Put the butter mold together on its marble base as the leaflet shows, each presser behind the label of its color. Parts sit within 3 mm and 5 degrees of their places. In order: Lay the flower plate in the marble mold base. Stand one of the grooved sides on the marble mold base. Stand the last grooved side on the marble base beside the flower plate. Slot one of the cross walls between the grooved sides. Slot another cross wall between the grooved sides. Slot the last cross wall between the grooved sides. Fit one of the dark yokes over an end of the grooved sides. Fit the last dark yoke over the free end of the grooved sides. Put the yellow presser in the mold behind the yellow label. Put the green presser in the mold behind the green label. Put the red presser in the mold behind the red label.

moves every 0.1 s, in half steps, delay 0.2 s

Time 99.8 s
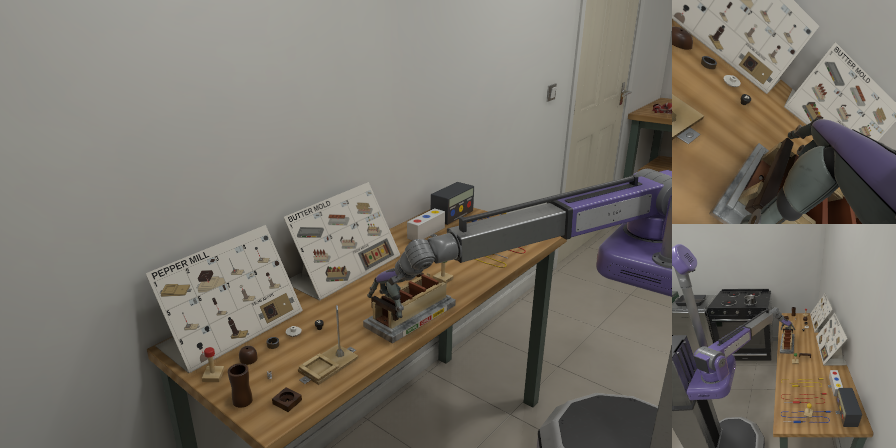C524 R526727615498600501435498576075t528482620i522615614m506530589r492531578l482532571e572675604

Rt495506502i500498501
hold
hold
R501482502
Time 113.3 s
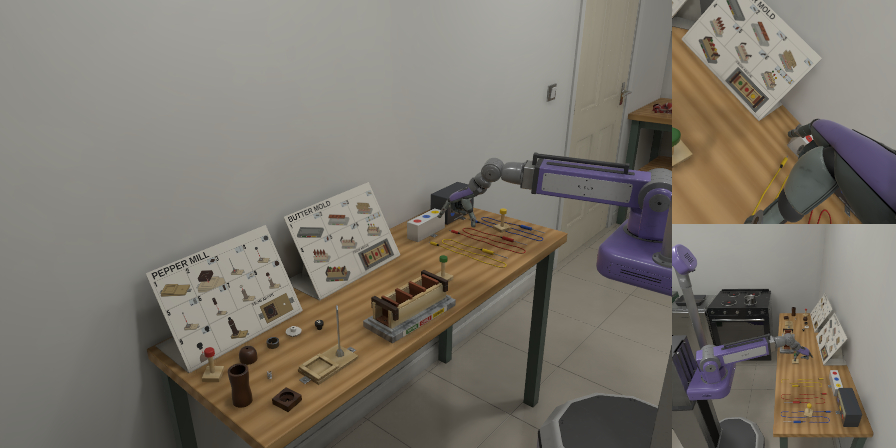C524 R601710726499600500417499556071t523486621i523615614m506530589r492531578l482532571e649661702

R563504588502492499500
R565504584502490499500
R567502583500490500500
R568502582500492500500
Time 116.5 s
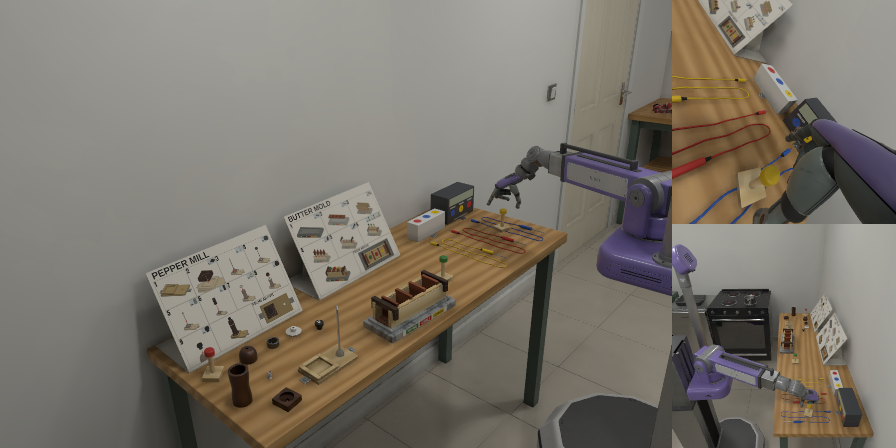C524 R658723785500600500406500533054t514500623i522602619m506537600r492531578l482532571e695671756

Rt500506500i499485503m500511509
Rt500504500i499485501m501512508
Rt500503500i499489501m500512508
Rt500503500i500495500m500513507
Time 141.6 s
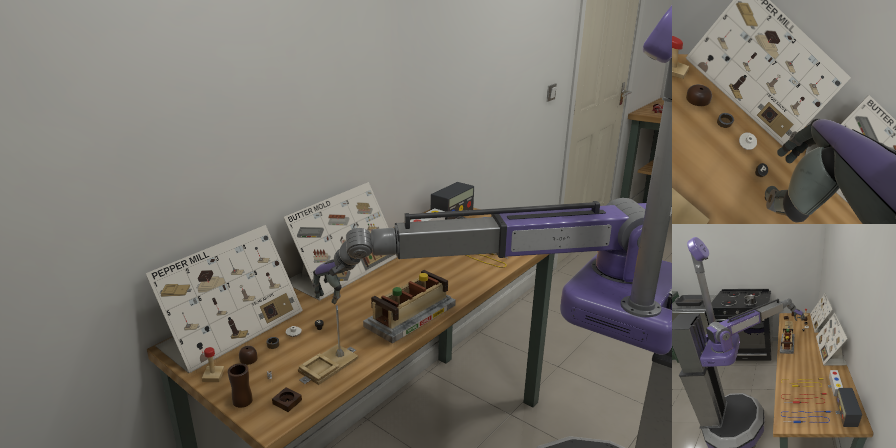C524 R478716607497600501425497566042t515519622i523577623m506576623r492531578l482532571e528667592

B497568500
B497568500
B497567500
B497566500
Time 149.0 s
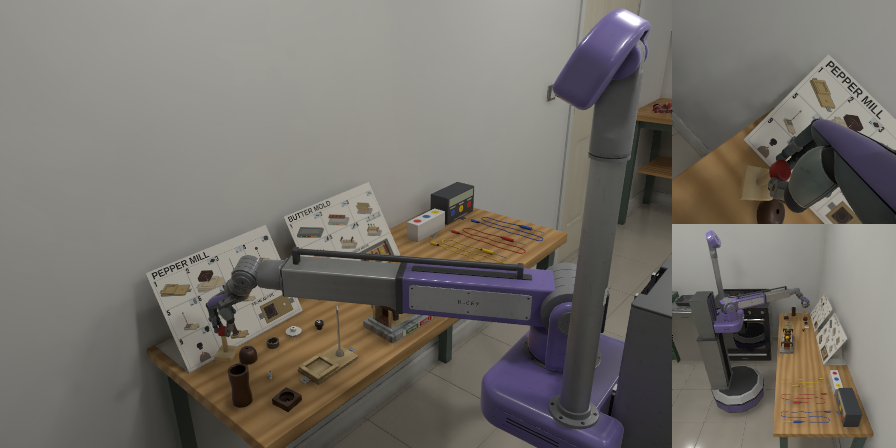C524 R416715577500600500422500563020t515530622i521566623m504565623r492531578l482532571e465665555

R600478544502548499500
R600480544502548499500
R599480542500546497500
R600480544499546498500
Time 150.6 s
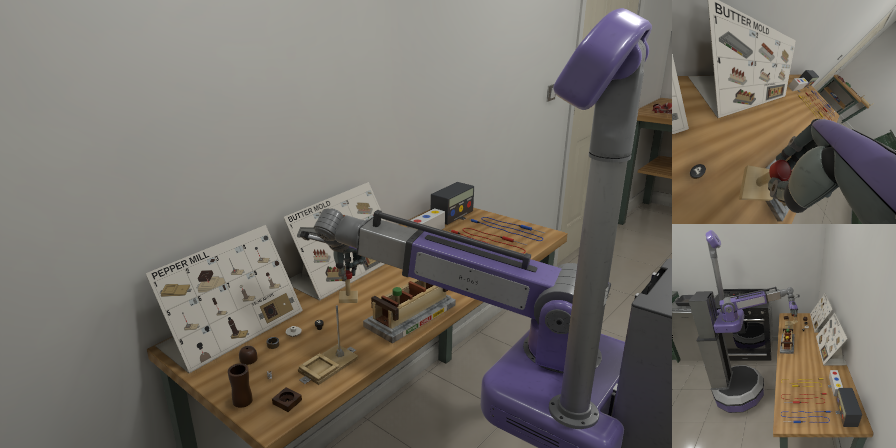C524 R504697615499600500554501584020t515530622i521566623m504565623r492531578l482532571e515649578

R598482543499548498500
R599484545499546498500
R599488542500546497500
R591498538500542497500
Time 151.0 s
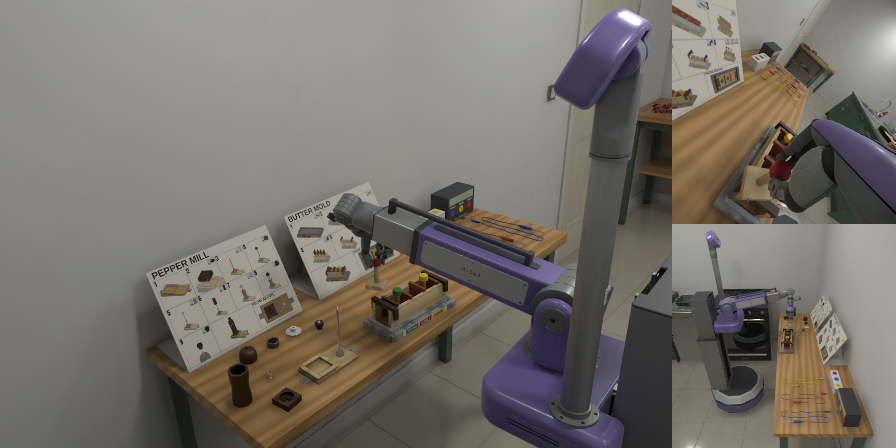C524 R522694623499600499577501563020t515530622i521566623m504565623r492531578l482532571e523647587

R578512533499536498500
R555528525500526500500
R533538515502516499500
R517538507500508497500
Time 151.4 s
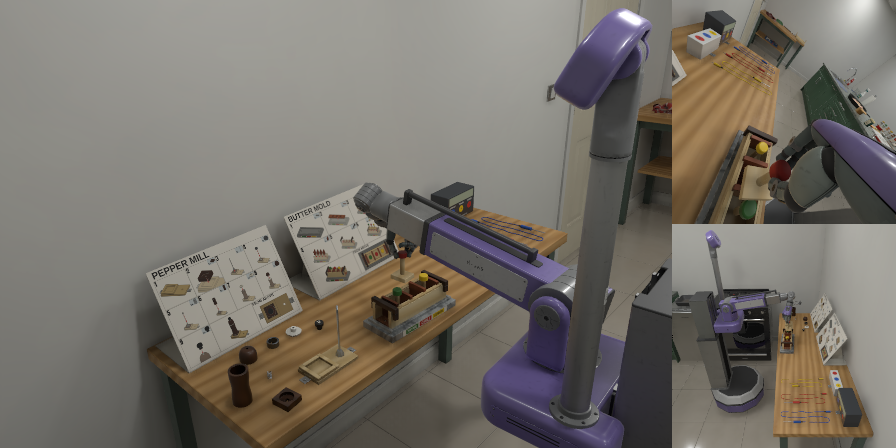C524 R541693631499600499593501536020t515530622i521566623m504565623r492531578l482532571e535647600

R507530503
R503516500
hold
hold
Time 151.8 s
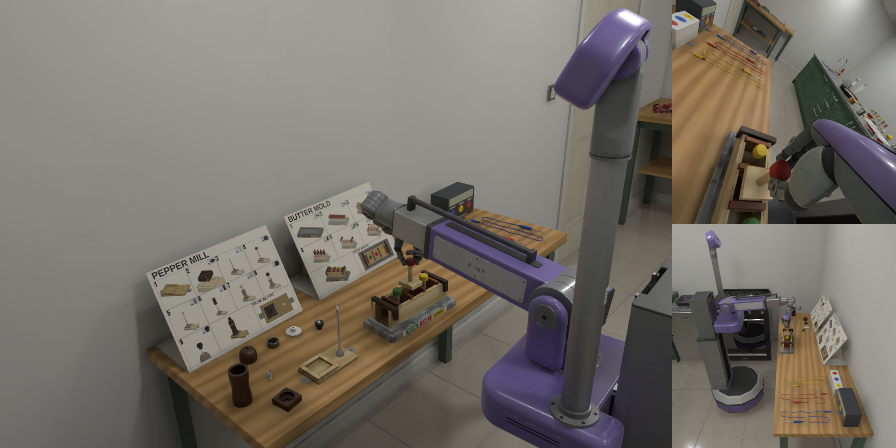C524 R546701633500600500596500529020t515530622i521566623m504565623r492531578l482532571e537654603

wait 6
R500500500
hold
R502498499
hold
R502498499
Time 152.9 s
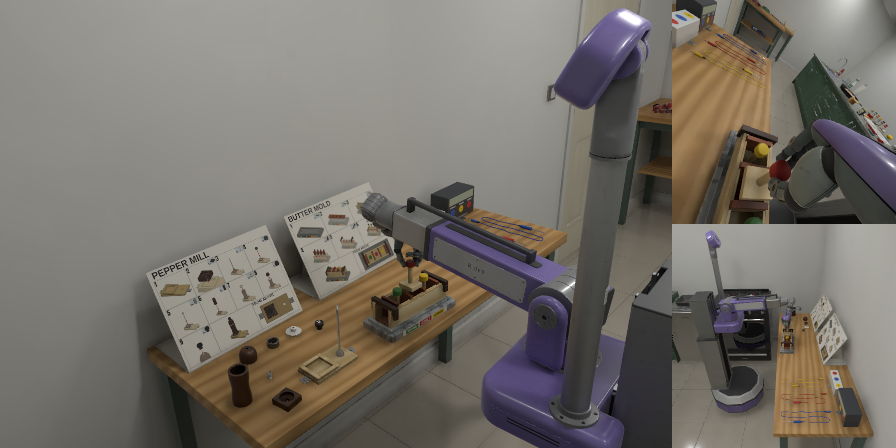C524 R546702633500600500596500529020t515530622i521566623m504565623r492531578l482532571e537654603

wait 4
R503502500501504502500
R501506502
R501510502501504502500
R503514500
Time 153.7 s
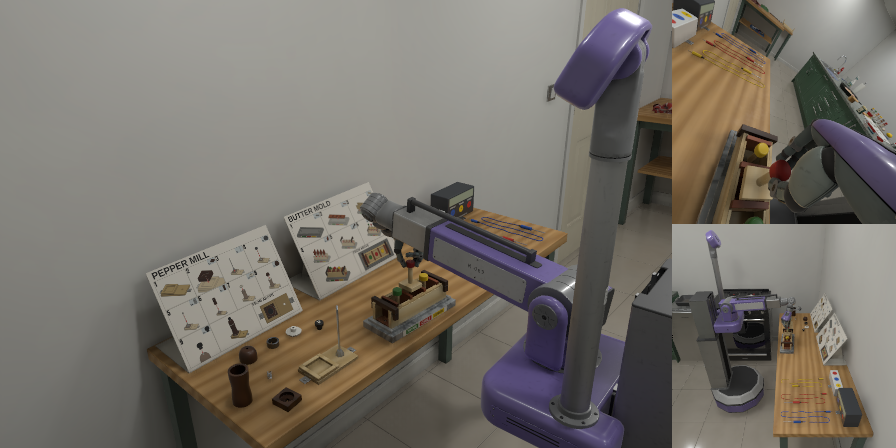C524 R546703633499600500596501528020t515530622i521566623m504565623r492531578l482532571e537654603

R503516500
R502518499
R502526499
R502536499
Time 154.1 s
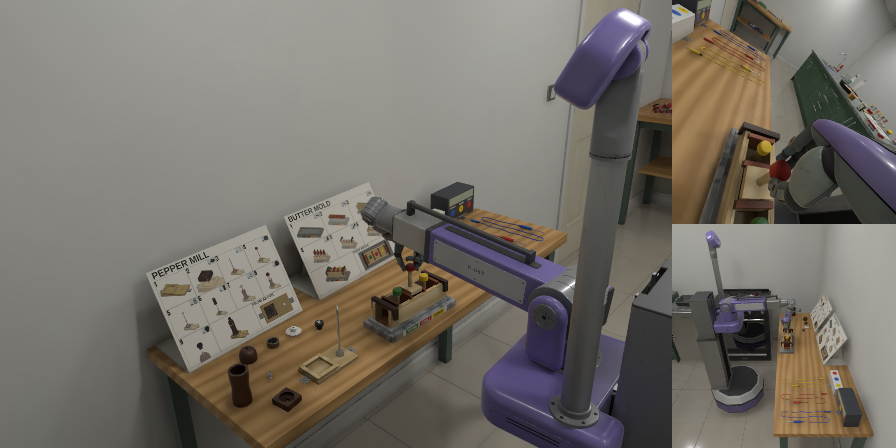C524 R546706634499600500596501526020t515530622i521566623m504565623r492531578l482532571e537657603

R500542500
R500544500
R503538500
R503528500
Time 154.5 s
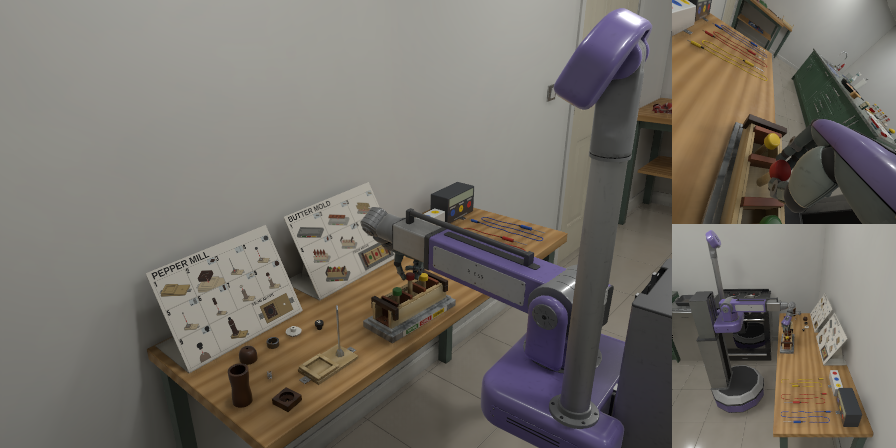C524 R546715633499600500596501526020t515530622i521566623m504565623r492531578l482532571e537663603

R502514499
hold
hold
hold
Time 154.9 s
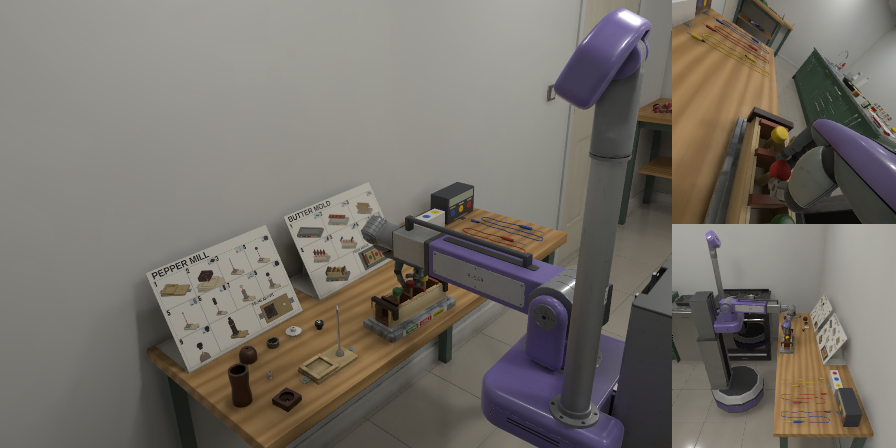C524 R546720633499600500596501526020t515530622i521566623m504565623r492531578l482532571e537669603

Rt500501500i500496499m501500500
R503500500t501500500i500501500m500499500
Rt500500499m500501500
R502498499t500500499
Ri500501500m500502500
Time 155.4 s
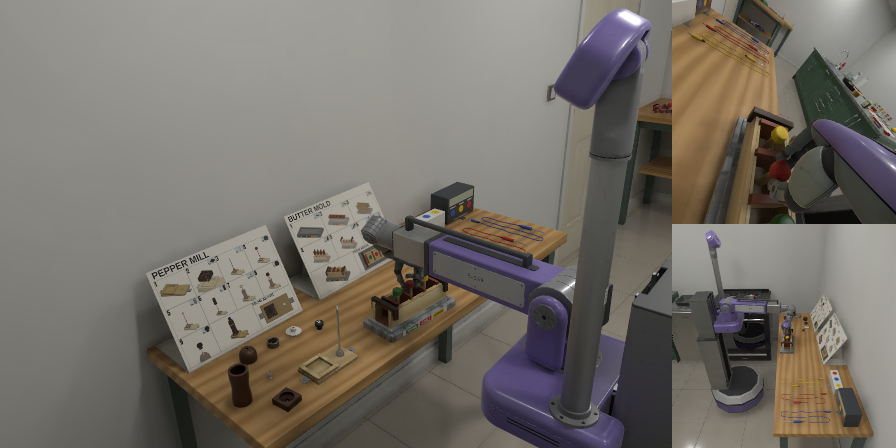C524 R546720633499600500596501526022t515528623i521566623m504565623r492531578l482532571e537669603

R500496500t500499500i500501500
R501486502t500495500i499505500m499505500
R503472500t500492500i501507500m501508500
R502454499t500491500i502509500m502510500
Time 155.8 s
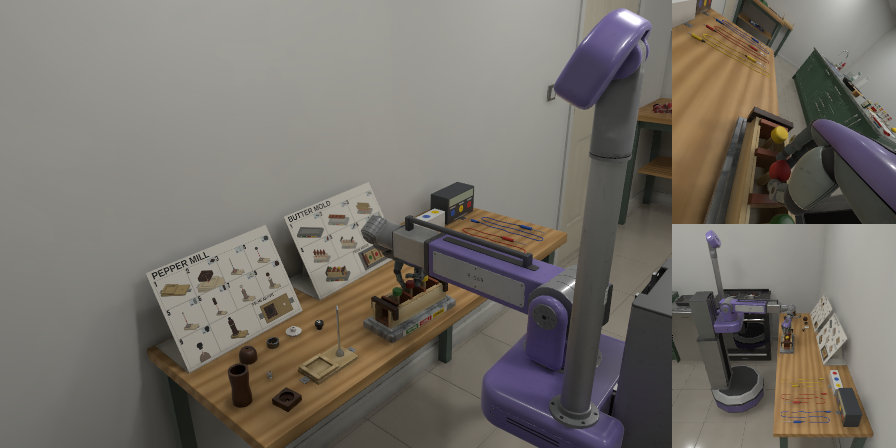C524 R546720633499600500596501526025t515527622i521568623m504567623r492531578l482532571e537669603

R502440499t500490500i502509500m502511500
R503428500t500490500i501510500m502511500
R503424500t500490500i501510500m501511500
R502432499t500493500m501506500
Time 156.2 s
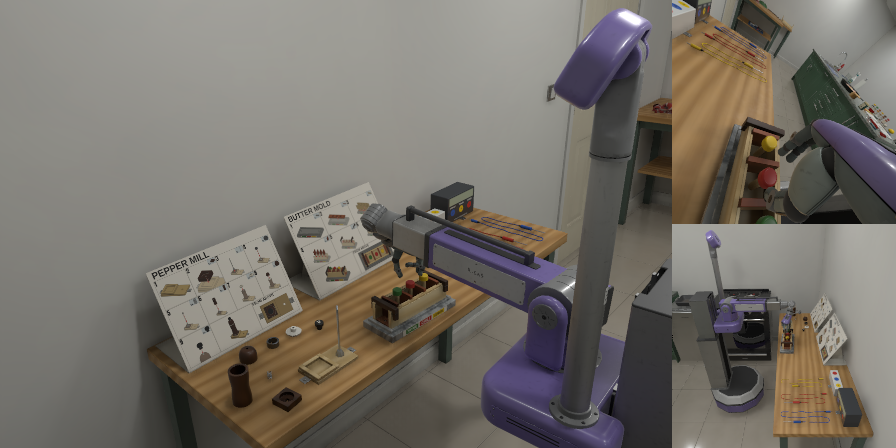C524 R546709633499600500596501526048t515516622i523579623m505580623r492531578l482532571e537661603

R502446499
R501460502
R503472500
R502484499
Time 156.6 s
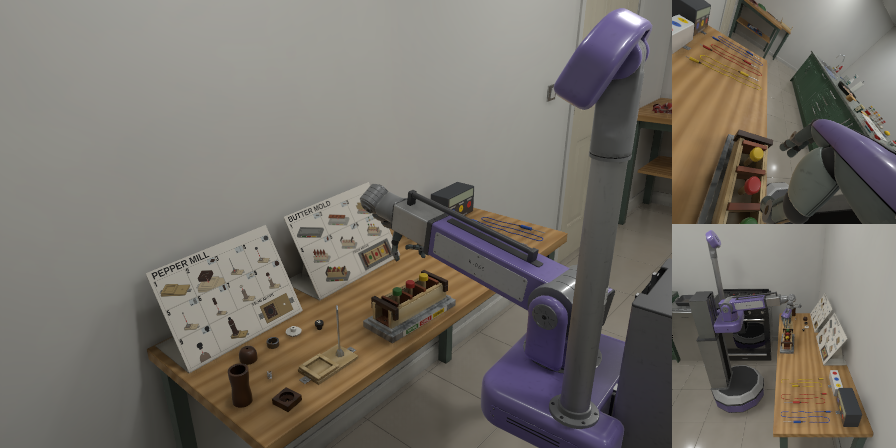C524 R546695633499600500596501526065t515508622i523588623m506587623r492531578l482532571e537649603

hold
hold
hold
hold
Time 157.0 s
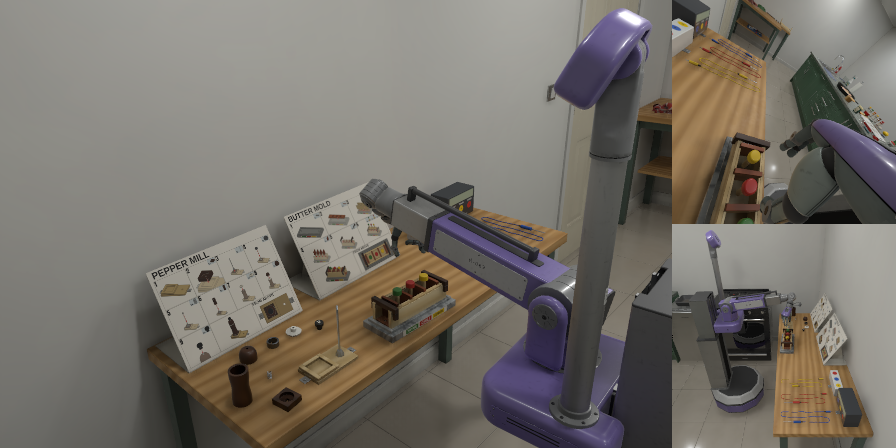C524 R546692633499600500596501526065t515508622i523588623m506587623r492531578l482532571e537646603

hold
hold
hold
hold
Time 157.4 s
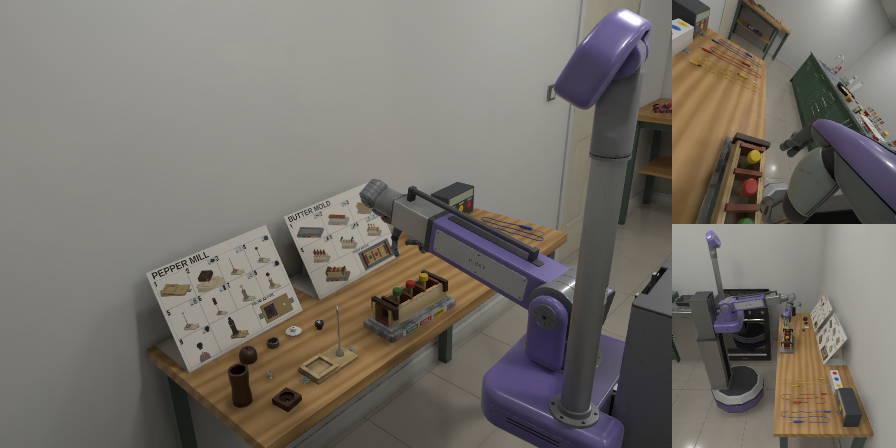C524 R546692633499600500596501526065t515508622i523588623m506587623r492531578l482532571e537646604

hold
hold
hold
hold
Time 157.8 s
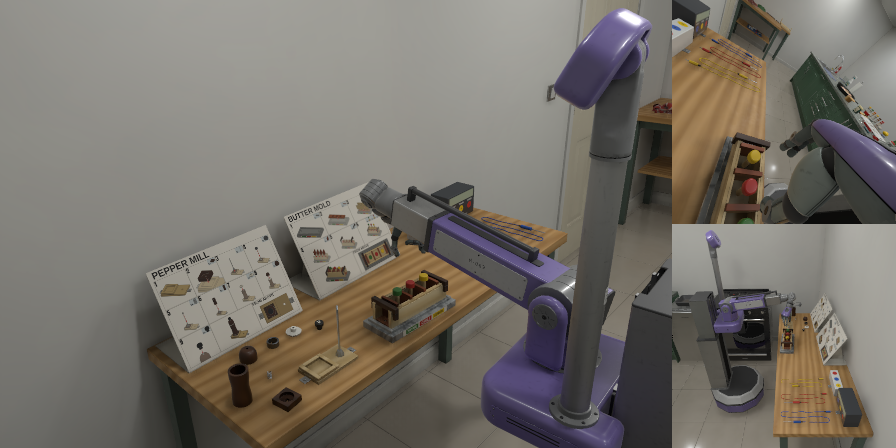C524 R546692633499600500596501526065t515508622i523588623m506587623r492531578l482532571e537646604

done
